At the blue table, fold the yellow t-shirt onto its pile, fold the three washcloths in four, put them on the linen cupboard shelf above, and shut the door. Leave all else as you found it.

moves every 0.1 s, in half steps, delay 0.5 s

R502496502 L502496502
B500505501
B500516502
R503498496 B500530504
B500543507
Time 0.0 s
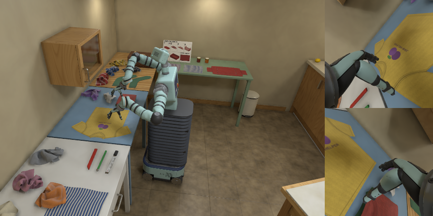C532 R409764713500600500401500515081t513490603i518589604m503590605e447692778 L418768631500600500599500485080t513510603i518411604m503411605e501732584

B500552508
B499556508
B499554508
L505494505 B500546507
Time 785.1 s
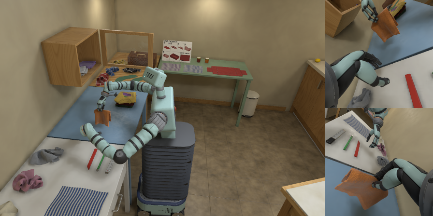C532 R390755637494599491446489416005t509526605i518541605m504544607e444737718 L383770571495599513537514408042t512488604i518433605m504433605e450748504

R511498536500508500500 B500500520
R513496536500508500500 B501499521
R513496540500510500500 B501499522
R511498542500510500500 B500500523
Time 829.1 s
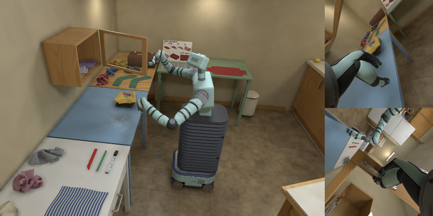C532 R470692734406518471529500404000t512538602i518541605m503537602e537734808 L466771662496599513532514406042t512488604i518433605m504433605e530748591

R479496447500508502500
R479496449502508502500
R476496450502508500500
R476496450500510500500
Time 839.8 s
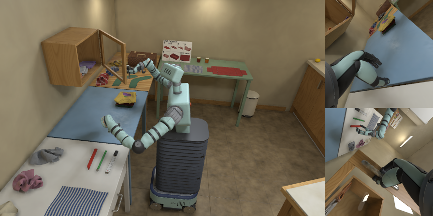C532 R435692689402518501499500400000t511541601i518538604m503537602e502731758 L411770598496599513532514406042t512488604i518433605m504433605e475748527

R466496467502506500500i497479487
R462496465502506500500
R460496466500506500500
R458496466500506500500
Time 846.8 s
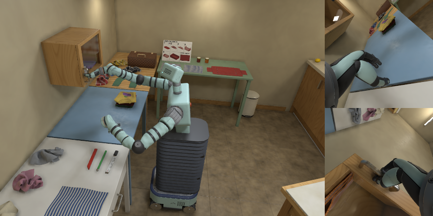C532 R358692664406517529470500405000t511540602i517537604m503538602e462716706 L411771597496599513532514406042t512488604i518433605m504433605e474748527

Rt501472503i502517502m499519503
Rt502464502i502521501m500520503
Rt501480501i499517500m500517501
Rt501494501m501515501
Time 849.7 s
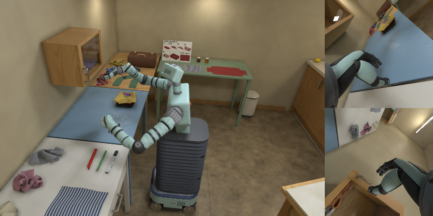C532 R395693666405522522478501403045t512511605i517569605m503568605e469726726 L411771597496599513532514406042t512488604i518433605m504433605e475748527

hold
hold
hold
hold
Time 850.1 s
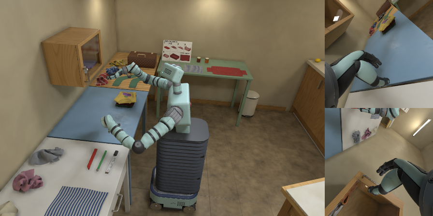C532 R403697674405525519481500402045t512511605i517569605m503568605e476729737 L411770597496599513532514406042t512488604i518433605m504433605e475748527

hold
hold
hold
hold
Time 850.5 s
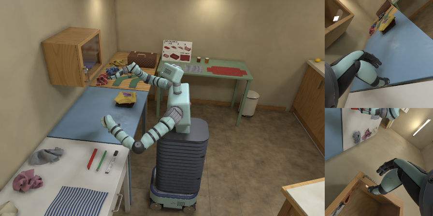C532 R404697675405525519481500402045t512511605i517569605m503568605e477729738 L411771597496599513532514406042t512488604i518433605m504433605e474748527

hold
hold
hold
hold
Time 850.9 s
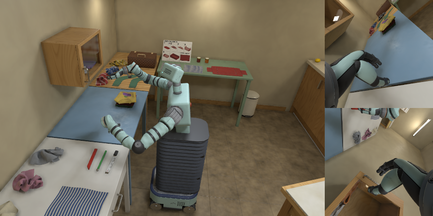C532 R404697675405525519481500402045t512511605i517569605m503568605e477729738 L411771597496599513532514406042t512488604i518433605m504433605e474748527

done
